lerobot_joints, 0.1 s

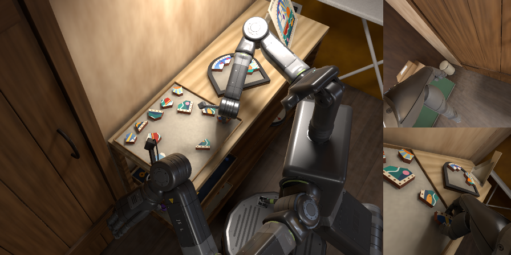R joints 114 35 -121 129 82 -101 172, 366 -220 38, 0 0 -100, 17 -99 0, 17, tips 15 24 124, 15 68 125, 7 44 68, -10 40 60, -21 40 54. L joints 130 64 -80 102 74 -116 66, 448 398 364, 0 -1 -100, -76 -65 1, 96, tips 15 12 123, 21 -106 124, 4 -106 125, -13 -107 122, -28 -104 102. Torso joints 216. Base. Camera 189 665 1240, 20 -54 -82, -95 -33 -1
{"right_j1.pos": 113.7, "right_j2.pos": 34.6, "right_j3.pos": -121.0, "right_j4.pos": 128.6, "right_j5.pos": 82.3, "right_j6.pos": -101.4, "right_j7.pos": 171.7, "right_grip.pos": 18, "right_thumb_x.pos": 15.2, "right_thumb_y.pos": 23.8, "right_thumb_z.pos": 124.4, "right_index_x.pos": 15.3, "right_index_y.pos": 67.9, "right_index_z.pos": 125.2, "right_middle_x.pos": 6.5, "right_middle_y.pos": 43.5, "right_middle_z.pos": 67.9, "right_ring_x.pos": -9.6, "right_ring_y.pos": 39.9, "right_ring_z.pos": 60.1, "right_little_x.pos": -21.1, "right_little_y.pos": 39.9, "right_little_z.pos": 54.3, "left_j1.pos": 129.7, "left_j2.pos": 63.9, "left_j3.pos": -79.8, "left_j4.pos": 101.6, "left_j5.pos": 74.5, "left_j6.pos": -115.5, "left_j7.pos": 65.9, "left_grip.pos": 100, "left_thumb_x.pos": 15.0, "left_thumb_y.pos": 12.0, "left_thumb_z.pos": 123.1, "left_index_x.pos": 21.1, "left_index_y.pos": -105.7, "left_index_z.pos": 124.2, "left_middle_x.pos": 4.0, "left_middle_y.pos": -106.2, "left_middle_z.pos": 125.3, "left_ring_x.pos": -12.5, "left_ring_y.pos": -106.9, "left_ring_z.pos": 121.5, "left_little_x.pos": -28.1, "left_little_y.pos": -104.4, "left_little_z.pos": 102.2, "t1.pos": 216.1, "forward.pos": 0.0, "left.pos": 0.0, "turn_left.pos": 0.0}

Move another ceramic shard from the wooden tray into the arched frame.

{"right_j1.pos": 117.1, "right_j2.pos": 36.8, "right_j3.pos": -119.4, "right_j4.pos": 129.5, "right_j5.pos": 85.1, "right_j6.pos": -103.1, "right_j7.pos": 169.0, "right_grip.pos": 2, "right_thumb_x.pos": 16.2, "right_thumb_y.pos": 33.3, "right_thumb_z.pos": 122.4, "right_index_x.pos": 16.3, "right_index_y.pos": 58.3, "right_index_z.pos": 123.2, "right_middle_x.pos": 6.5, "right_middle_y.pos": 43.5, "right_middle_z.pos": 65.7, "right_ring_x.pos": -9.7, "right_ring_y.pos": 40.0, "right_ring_z.pos": 58.8, "right_little_x.pos": -20.9, "right_little_y.pos": 40.0, "right_little_z.pos": 52.7, "left_j1.pos": 129.3, "left_j2.pos": 64.0, "left_j3.pos": -80.0, "left_j4.pos": 101.8, "left_j5.pos": 74.4, "left_j6.pos": -115.2, "left_j7.pos": 66.1, "left_grip.pos": 100, "left_thumb_x.pos": 15.0, "left_thumb_y.pos": 12.0, "left_thumb_z.pos": 123.1, "left_index_x.pos": 21.1, "left_index_y.pos": -105.7, "left_index_z.pos": 124.2, "left_middle_x.pos": 4.0, "left_middle_y.pos": -106.2, "left_middle_z.pos": 125.3, "left_ring_x.pos": -12.5, "left_ring_y.pos": -106.9, "left_ring_z.pos": 121.5, "left_little_x.pos": -28.1, "left_little_y.pos": -104.4, "left_little_z.pos": 102.2, "t1.pos": 217.6, "forward.pos": 0.0, "left.pos": 0.0, "turn_left.pos": 0.0}
